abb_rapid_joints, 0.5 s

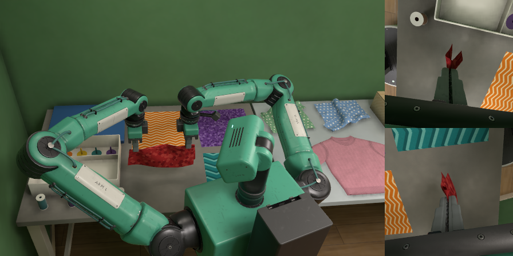R joints 108 16 -79 108 111 -99 20, 427 25 185, 0 0 -100, -97 25 0, 2. L joints -35 139 52 115 126 -79 -48, 478 210 185, 0 1 -100, 97 -26 0, 2. Torso joints 448. Base. Camera -480 451 1136, 68 -33 -66, -40 -92 5
T_ROB_R: MoveAbsJ [107.8,16.0,-79.4,108.3,111.2,-98.6,20.2], vmax, fine, tool0;
T_ROB_R: g_MoveTo 1.8;
T_ROB_L: MoveAbsJ [-35.1,138.6,52.3,115.3,125.9,-79.3,-48.1], vmax, fine, tool0;
T_ROB_L: g_MoveTo 2.0;
Set_torso [447.7];
Set_base [0.0,0.0,0.0];

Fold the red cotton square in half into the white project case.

T_ROB_R: MoveAbsJ [107.8,21.1,-79.0,112.0,112.1,-99.1,23.3], vmax, fine, tool0;
T_ROB_R: g_MoveTo 0.3;
T_ROB_L: MoveAbsJ [-37.7,143.8,54.9,112.7,127.2,-77.4,-49.7], vmax, fine, tool0;
T_ROB_L: g_MoveTo 5.4;
Set_base [2.3,4.2,3.7];
